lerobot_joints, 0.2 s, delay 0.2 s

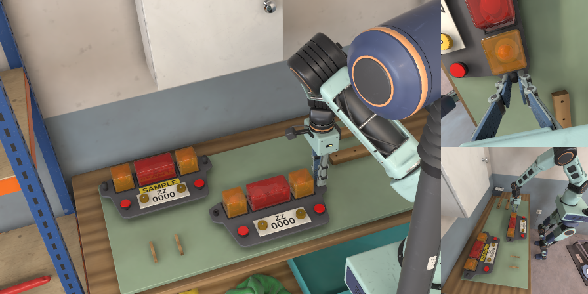R joints -36 50 -42 109 50 41 55, 500 33 66, 1 0 -100, 100 0 1, 16. Torso joints 427. Base. Camera -565 561 1187, 74 -18 -64, -30 -95 -8
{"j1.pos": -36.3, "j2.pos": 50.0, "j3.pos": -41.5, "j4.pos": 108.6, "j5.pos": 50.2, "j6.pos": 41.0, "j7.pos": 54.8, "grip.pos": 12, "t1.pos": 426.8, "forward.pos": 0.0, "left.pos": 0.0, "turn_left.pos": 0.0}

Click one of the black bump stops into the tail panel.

{"j1.pos": -36.3, "j2.pos": 49.9, "j3.pos": -41.6, "j4.pos": 108.5, "j5.pos": 50.0, "j6.pos": 41.1, "j7.pos": 54.8, "grip.pos": 21, "t1.pos": 427.5, "forward.pos": -0.1, "left.pos": 0.1, "turn_left.pos": 0.0}
